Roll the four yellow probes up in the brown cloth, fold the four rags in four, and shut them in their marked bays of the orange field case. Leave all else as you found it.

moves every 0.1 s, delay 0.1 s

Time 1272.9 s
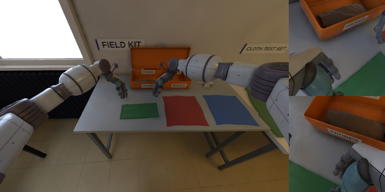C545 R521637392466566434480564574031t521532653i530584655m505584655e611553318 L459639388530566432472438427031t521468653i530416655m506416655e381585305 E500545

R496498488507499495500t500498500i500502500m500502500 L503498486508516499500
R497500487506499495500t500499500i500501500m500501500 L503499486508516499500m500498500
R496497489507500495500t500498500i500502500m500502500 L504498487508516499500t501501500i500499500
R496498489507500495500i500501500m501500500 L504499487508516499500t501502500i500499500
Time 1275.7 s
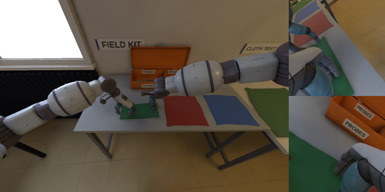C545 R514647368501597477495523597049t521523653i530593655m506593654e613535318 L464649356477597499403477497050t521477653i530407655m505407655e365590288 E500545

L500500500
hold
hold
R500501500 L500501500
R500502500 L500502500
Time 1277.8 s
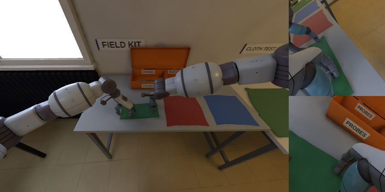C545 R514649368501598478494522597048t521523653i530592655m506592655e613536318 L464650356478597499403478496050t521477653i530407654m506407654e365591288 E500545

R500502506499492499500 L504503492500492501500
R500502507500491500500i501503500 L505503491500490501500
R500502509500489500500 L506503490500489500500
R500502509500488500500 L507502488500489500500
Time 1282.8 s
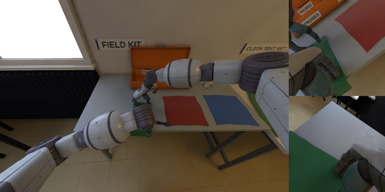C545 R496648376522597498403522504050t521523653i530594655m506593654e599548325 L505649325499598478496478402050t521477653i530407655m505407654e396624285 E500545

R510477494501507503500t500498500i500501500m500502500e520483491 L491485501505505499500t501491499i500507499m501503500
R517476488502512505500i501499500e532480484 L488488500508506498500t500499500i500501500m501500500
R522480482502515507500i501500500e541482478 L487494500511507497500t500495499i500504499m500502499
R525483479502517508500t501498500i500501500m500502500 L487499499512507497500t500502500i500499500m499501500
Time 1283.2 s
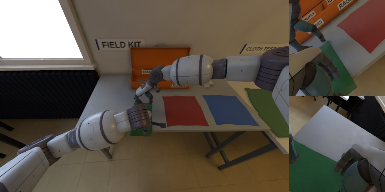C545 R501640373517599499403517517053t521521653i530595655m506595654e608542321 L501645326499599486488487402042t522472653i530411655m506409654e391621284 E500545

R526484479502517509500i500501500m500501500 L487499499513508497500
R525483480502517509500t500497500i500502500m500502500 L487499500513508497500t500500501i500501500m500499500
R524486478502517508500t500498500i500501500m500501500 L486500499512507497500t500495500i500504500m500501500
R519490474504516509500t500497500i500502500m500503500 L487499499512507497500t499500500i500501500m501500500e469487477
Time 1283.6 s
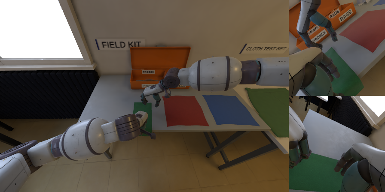C545 R511633364505600500409504540057t521519653i530597655m506597654e626537309 L496644327503600505477505403041t522472653i530412654m506410654e378617277 E500545

R514495470506515510500t500499500m500501500 L487500499513507497500t500502500i500499500m500501500e468485476
R508501467507513511500t500498500i500503500m500502500 L488501498513507496500t500503500e470487473
R505504467508512511500i500501500 L488502497513506496500i500499500
R504505468509511511500t500497500i500502500m500503500e529544459 L490502496513505495500i500499500
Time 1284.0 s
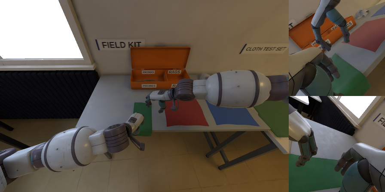C545 R515631353491599509420488558061t521517653i530599655m506599654e642543295 L491644327508597522468523408041t521472653i530412654m506411654e366613268 E500545

R504505469510511510500t500499500i500501500m500501500e524541460 L493503495513503495500t500501500i500499500
R503506468510511510500t500498500i500502500m500502500e520536462 L494504493513502494500
R503507467510512511500t500499500i500501500m500501500e516532465 L494504492513502494500t500501500i500499500m500499500
R503507467510512511500t500497500i500503500m500502500e512529468 L494504492513503494500
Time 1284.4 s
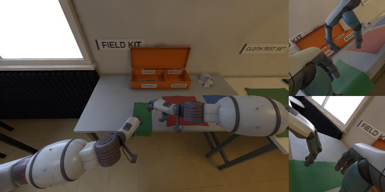C545 R516632341479595525433468567065t521515653i530601655m506601654e652559278 L488645325516591538466542415042t521473653i530411654m506411654e358611255 E500545

R502507469510511510500t501500500i500500499m501500500e509532469 L494505493513502494500t500501500
R499509471511510509500t500497500i500503500m500503500e504534473 L494505494513502494500t500501500i500499500m500499500
R496515471512509509500e499538478 L494506494513502494500t500501500
R492518470514509509500t500497500i500503500m500503500e493544481 L495507494514502494500t500504500i500497500m500497500
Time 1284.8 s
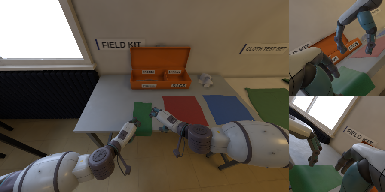C545 R516634329471586542450449570070t521513653i530603655m506603654e656571266 L486646323524581553467558426044t521474653i530410654m506410654e353610243 E500545

R489522470515509509500t500497500i500502500m500502500e489550482 L496510492514501493500i500497500
R488522471516508509500t500497500i500503500m500503500e484551483 L497513492514500493500i500497500m500497500
R487524472516508509500t500497500i500503500m500503500e481551485 L498515492514500493500t500504500i500496500m500496500
R488529479516507508500e477549489 L499516492514499493500i500497500
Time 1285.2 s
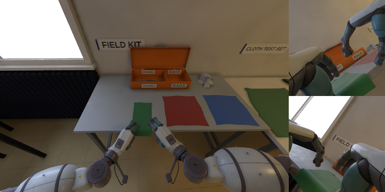C545 R512641318467571562466429562077t521510653i530607655m506607654e653589258 L484649320532567567471574439051t521478653i530406654m506406654e351612231 E500545

R487535491517505508500t500497500i500503500m500503500e474546494 L499517493514499493500t500506500i500495500m500495500
R488538502516503507500t500497500e474540500 L499519495513499493500t500502500i500498500m500498500
R490536508513501506500t500497500i500503500m500503500 L499520499512500494500t500504500i500495500m500496500
R492529509510500504500t500497500 L500519501509500496500i500498500m500498500
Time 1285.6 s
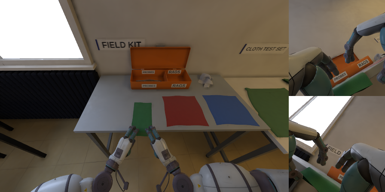C545 R507652316463551578478414546083t521506653i530610655m506610654e643606255 L484655317537551578479586454060t521482653i530402654m506402654e355617224 E500545

R494521507507500503500i500502500m500502500 L500515502507500497500t500505500i500495500m500495500
R497513504504500502500 L501509502t501507500i500493500m500493500
L500504501t501510500i500490500m500490500
Lt500509500i500492500m500492500
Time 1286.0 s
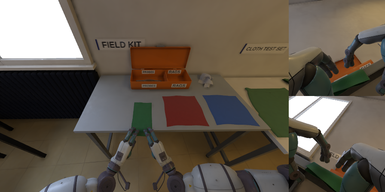C545 R505659318461542582482409538087t521504653i530612655m506612654e637614256 L484660318539543582482590461074t521489653i530394655m506395654e358621223 E500545

hold
hold
R500500502t500501500 L500500503501500499500t500500501
R500500505501501500500i500499500m500499500 L500500505t500499500i500501500
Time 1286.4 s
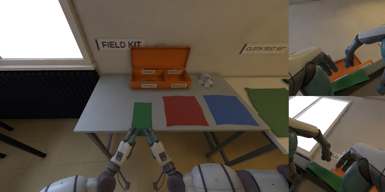C545 R505659318461542582482409538087t521504653i530612655m506612654e637614256 L484660318539543582482590461087t521496653i530388655m505389654e358621223 E500545

R500500506t500503500 L500500506
R500500506501500500500t500501500 L499500505501500500500m500501500
R500500506501500501500t500502500i500499500m500499500 L499500505502500500500
R500500506502500501500t501500500 L500500506502499499500t500499500i500501500
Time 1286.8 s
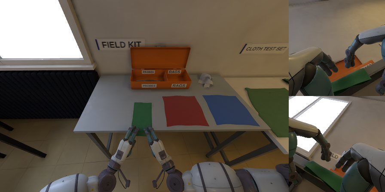C545 R505659321461541583483409537085t521506653i530611655m506611654e636614257 L484660321539541583483591463085t521495653i530389655m505389654e359622224 E500545

R500500505t501500500i500499500 L500500506
R500499505t500501500i500499500m500499500 L500500506501500499500
R500500505501500500500t499500500 L499500505502500500500t500499500m500501500
R500500506501500501500t500501500i500499500m500499500 L500500505i500501500m500502500
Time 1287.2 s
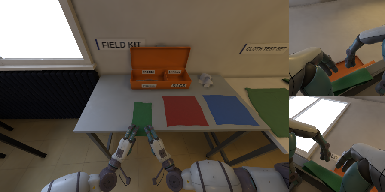C545 R505659323461539584483408535083t522507653i530610655m506610654e635614258 L484660323539538584484592465084t521494653i530390655m505389654e360623226 E500545

R500500506501500501500m500499500e498499505 L499500505501500499500t500499500
R501500505t500501500i500499500m500499500e498499505 L499500506501500499500t500499500i500501500
R501500505501500500500t500503500i500499500m500499500e498500504 L499501506t500499500i500501500
R500500505502500500500t500507500i500496500m500498500e498501502 L500500506502500500500
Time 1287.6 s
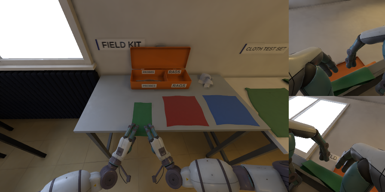C545 R505659325461538584484407534082t521507653i530609655m506609654e635614259 L484660325539537584485593466082t521494653i530391654m506391654e360623226 E500545

R500499506t500501500i500499500m500499500e497500502 L500499506t500499500i500501500m500501500
R500500506501501501500i500499500m500499500e498500502 L500500505501500499500t500498500i500502500m500502500
R501500506m500499500 L500501505501500499500t500496500i500503500m500501500
R501500505501500501500t500501500i500499500m500498500 L500500505t500498500i500502500m500501500
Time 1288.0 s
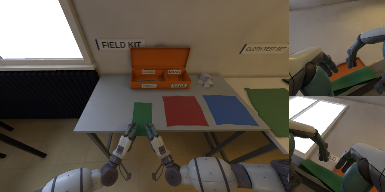C545 R505659328461535585485406532078t521509653i530607655m506608654e634615260 L484660327540535585485594468079t521492653i530392654m506392654e361624228 E500545

R501499505502500501500t500501500m500499500 L499499505502500499500t500499500
R501499504502500501500t500506500i500496500m500498500 L499499504502500499500t500493500i500505500m500503500
R500498503502500501500t500501500i500499500 L499499504502500499500t500498500i500502500m500501500
R501497502t500503500i500497500m500495500 L499497503502500499500t500496500i500504500m500504500
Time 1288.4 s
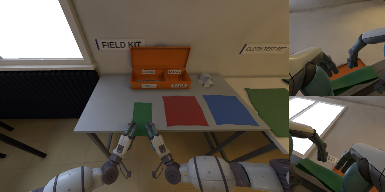C545 R506658329460533586486406530072t522512653i530605655m506606654e634615261 L484660329540533586486595470072t522487653i530396654m506394654e362625229 E500545

R501497500t500504500i500495500m500495500 L499497500501500500500t500496500i500505500m500505500
R501497497499500499500t500506500i500494500m500494500 L499497497499500501500i500505500m500506500
R500497495t500504500i500495500m500495500 L500497495t500496500i500505500m500505500
R500497494499500499500t500504500i500495500m500495500 L500497495498500500500t500495500i500505500m500506500
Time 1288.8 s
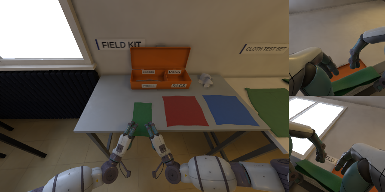C545 R506657329461533586486406530062t522517653i530599655m506600655e634614261 L483659329540532586486595471062t522483653i530401654m506400654e362624229 E500545

R500498495498500499500t500503500i500495500m500495500 L500498495498500500500i500505500m500505500
R500498495498500499500t500505500i500495500m500495500 L500498495498500501500t500496500i500505500m500505500
R500497495498500499500i500495500m500495500 L500498494498500501500t500497500i500505500m500505500
R500497495498500499500t500505500i500495500m500495500 L500497495498500501500t500496500i500505500m500505500
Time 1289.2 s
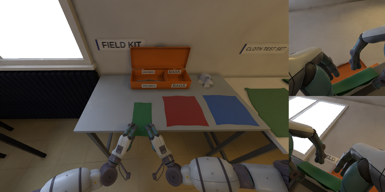C545 R506656327461536585485407532052t522521653i530593655m506593655e635614260 L483658327540535585485594468051t522479653i530408655m506406654e360623228 E500545

R500498496498500499500i500494500m500495500 L499497496498500501500t500496500i500505500m500505500
R500498496498500499500t500504500i500495500m500495500 L500498497498500501500t500496500i500505500m500505500
R500498498498500500500t500504500i500496500m500496500 L500498498498500501500t500496500m500505500
R500498499498500500500t500504500i500496500m500496500 L500498499498500501500t500496500i500503500m500505500
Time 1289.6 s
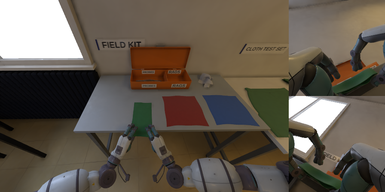C545 R506655325462539584483408535040t522526653i530586655m506587655e637613259 L483657325539538584484593465040t522474653i530414655m506413654e359622227 E500545

R500498500498500499500t499505500 L500498499498500501500t499496500m500503500
R500497500498500499500t499505500i500497500m500497500 L500498499498500501500t499496500i500503500m500503500
R500498500498500499500t500505500 L500498499498500501500t500496500
R500498499498500499500t500504499i500496499m500498499 L500498500498500501500t500495500i500503500m500503500
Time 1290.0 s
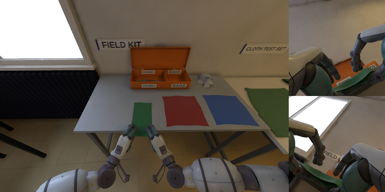C545 R506655325462541583483409538031t521532653i530583655m506583655e637612259 L483656325539541583483591463032t521469653i530417655m506417654e358621226 E500545

R500498499498500499500t500501500i500498500m500499500 L500498500498500501500t500498500i500501500m500501500
R500498500498500499500t500503500i500497500m500497500 L499498500498500501500t500493498i500505499m500503499
R500498500498500499500t500504499m500499500 L499498499498500501500t500499500i500501500m500501500
R500497499498500499500t501511497i500493498m500497499 L500498499498500501500t500497500i500503500m500503500
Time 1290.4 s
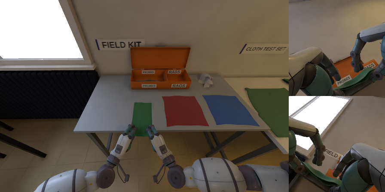C545 R506654325463544582481410540024t522535653i530579655m506581654e638611258 L483655325538544582482590460022t522464652i530421654m506420654e357620226 E500545

R500498499498500499500t500501500i500498500m500498500 L500498499498500501500
R500498500498500499500t500499501m499500500 L500498499498500501500m500501500
Rt500506499i500495499m500498499 Lt501491498i500506498m500503499
Rt500499501i500501501m500498501 Lt500499500i501500500m500501500
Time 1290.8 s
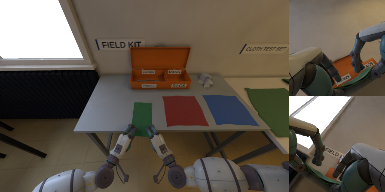C545 R506654325464547580480412543019t522539653i530576654m506579654e639610258 L483655324537547580480588458019t522462653i530423654m506422654e356619225 E500545

Rt500502499i500498499m500499500 Lt500496499i500502500m500501500
Rt501509498i500494498m500497499 Lt499504501i500497501m500499501
Rt500498501i500502500m500500501 Lt500498500i500501500m500501500
Rm500500501 Lt500503501i500498500m500499500
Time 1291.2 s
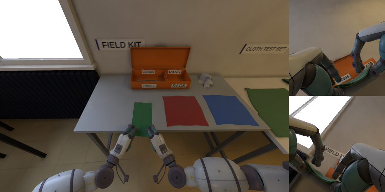C545 R506654325463547580480412543008t522546651i530571653m506576654e639610258 L483655324537547580480588458015t522460653i530424654m506423654e356619225 E500545

Rt499493502m500501501
Li500498501
hold
Rt500501500m500498500 Lt500499500
Rt500503499m500499499 Li500502499
Rt500507498i500498499m500498499 L500499500t500493498i500506498m500502499
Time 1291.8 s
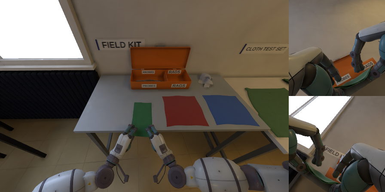C545 R506654325463547580480412543016t521539653i530577654m506576655e639610258 L483655324537547580480588458018t522461653i530422655m506422654e356619225 E500545

Rt500501500i500499500m500499500 Lt500499500i500502500m500502500
Rm500500501 Lt500496499i500502500m500501500
Rt500497501i500500501 Lt501490497i500506498m500503499
Rt500499500i500501500m500499500 Lt500503501i500499501m500500501
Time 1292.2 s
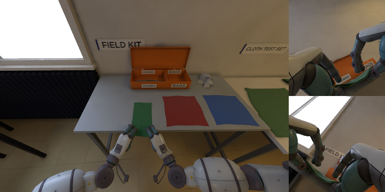C545 R506654325463547580480412543013t521542653i530576654m506575655e639610258 L483655324537547580480588458011t522457652i530427654m506424654e356619225 E500545

R500499500i500500501 Lt499506502i500497501m500499501
Rt500504499i500498499m500498499 Lt500499500i500501500m500501500
Rt500500501i500499500m500499500 Lt500501501i500501500m500501500
Rt500500501i500498500 Lt500498500i500501500
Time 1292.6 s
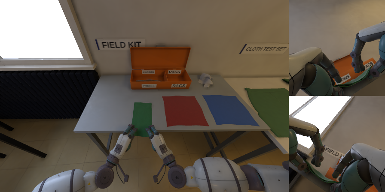C545 R506653325463547580480412543011t521543653i530575654m506574654e639610258 L483655324537547580480588458009t522456652i530428654m506425654e356619225 E500545

Rt501506498i500495499m500498499 Lt500493498i500504499m500503499
Rt500503500i500499500m500498500 L500499500t500499500i500501500m500502500
R500499500t500503500i500499500m500499500 Lt500498500i500501500m500501500
Rt500508497i500495498m500498499 Lt501492498i500505498m500502499
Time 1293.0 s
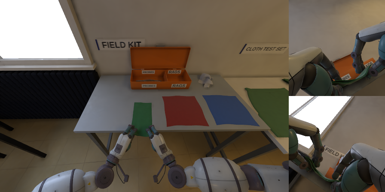C545 R506653325463547580480412543006t522545653i530572654m506572654e639610258 L483654324537547580480588458005t522453652i530430654m506427654e356619225 E500545

Rt500499500i500499500m500499500 Lt502484494i500510496m500505497
Rt500498501i500502501 Lm500505498
Rt500496501m500501500 Lt502484494i499511496m500505499
Rt501508498i500495499m500497499 Lt502484494
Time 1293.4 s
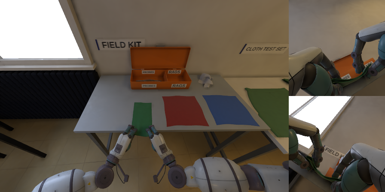C545 R506653325463547580480412543005t522546653i530572654m506571654e639610258 L483654324537547580480588458000t522450651i530431653m506431652e356619225 E500545

Rt502518494i500488496m500494498 Lt502483494i499512496
Rt502519493i500487495m500493498 Lt502484494
Rt501515494i499490496 Lt502485494i500512496
Ri499490496 Lm500502499
Rt501517493i499488495m501495498 L500499500t502483493i499513495m501503499
R501500500t502518493 Lt502482493
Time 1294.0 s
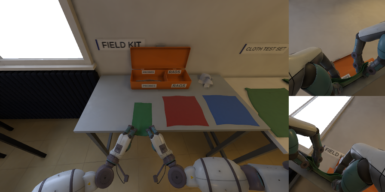C545 R506653325464547580480412543000t522551651i529569654m506568653e639610258 L483654324537547580480588458000t522449651i530431654m506432652e356619225 E500545

Ri500487495 Li499514495
R500500500
hold
Lm500503499
hold
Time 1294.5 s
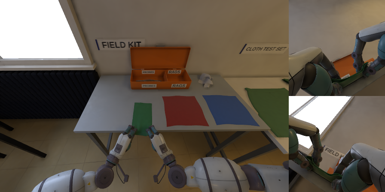C545 R506653325464547580480412543000t522552651i530569654m506568653e639610258 L483654324537547580480588458000t521449652i529431654m506433653e356619225 E500545

hold
Lt503481493
hold
R500500500
R500498500498500500500e501497504 L500499501498500500500i500515494m500504498
R500497501497500500500 L501497502497500500500
R501494503495500500500 L501494504495500501500
R501493504492500500500 L500493504492500501500
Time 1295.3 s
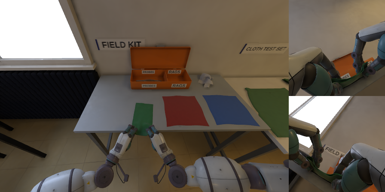C545 R506652325464550579480413545000t522552651i530569654m506566653e640608259 L483653325537549579480587455000t522449652i530431654m506434652e356619225 E500545

R501490505490499500500 L500491505490500501500
R501489506489499500500 L500490505489500501500e493490510
R501489506488500499500 L501489506488500501500
R501489507488500499500 L501489507488500500500
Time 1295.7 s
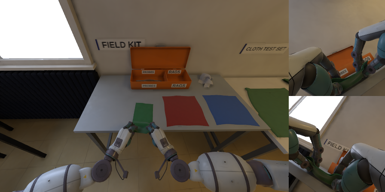C545 R507649327463560571479420557000t522552651i530569654m506566653e643604260 L483650327536560571479580443000t522449652i531431654m506434652e354616228 E500545

R501489508488500500500 L501490508488501500500
R501489510488500500500 L500490509488501500500
R500490510488500500500e504483513 L500490510488500501500
R500490511488500500500e503482515 L500490510487500501500
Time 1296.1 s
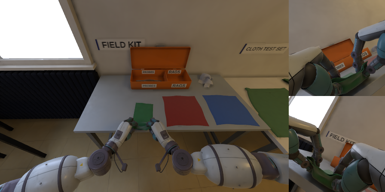C545 R507645330463572559479432570000t522552651i530569654m506566653e645599263 L483646330537571560479569431000t522449652i531431654m506434652e352612234 E500545

R500489510488500500500 L500490510488500500500
R500489510488500500500 L499490510488500500500
R500489511488500500500 L499490510488500500500
R500490511488500500500 L500490511488500500500
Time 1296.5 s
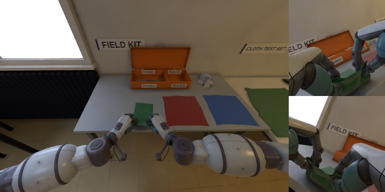C545 R507641333463580547479444580000t522552651i530569654m506566653e646592268 L483643333537580547479556420000t522449652i531431654m506434652e350607243 E500545

R500492512488500500500 L500492511487500500500
R501492513488500500500 L500493512487501500500e498482527
R501492514488500500500e499478517 L500493513488501501500e499481527
R500494515488500500500 L499494514488500501500
